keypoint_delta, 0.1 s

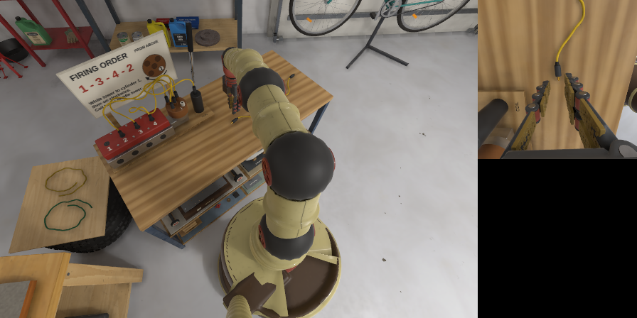R -25 841 747, 0 100 0, 65 1 -76, 26. Base. Camera 959, 0 88 47, 100 0 0

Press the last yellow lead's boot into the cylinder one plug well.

R505524504498500497499500499 B500500500
